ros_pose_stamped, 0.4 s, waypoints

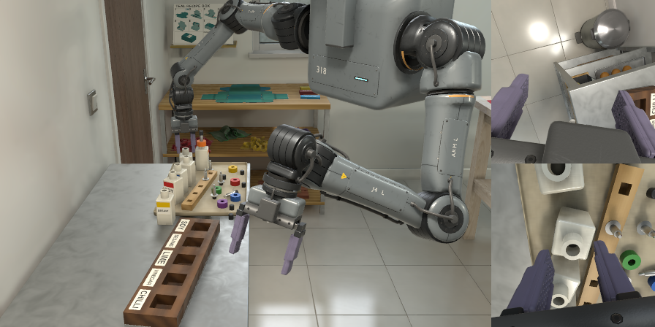R 136 -743 997, -1 0 -100, -90 43 1, 45. L 490 220 1142, 33 1 -94, 50 -85 17, 94. Camera 966 874 1640, -52 -77 -36, -82 57 -1
right_pose: {position: {x: 0.1358, y: -0.7426, z: 0.9973}, orientation: {x: 0.533, y: -0.846, z: -0.004, w: 0.002}}
right_gripper: {position: 0.0447}
left_pose: {position: {x: 0.4897, y: 0.2199, z: 1.1424}, orientation: {x: 0.948, y: 0.270, z: 0.163, w: 0.041}}
left_gripper: {position: 0.0940}

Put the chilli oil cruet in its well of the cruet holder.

right_pose: {position: {x: 0.1374, y: -0.7415, z: 0.9882}, orientation: {x: 0.533, y: -0.846, z: -0.003, w: 0.002}}
left_pose: {position: {x: 0.4897, y: 0.2199, z: 1.1423}, orientation: {x: 0.948, y: 0.270, z: 0.163, w: 0.041}}
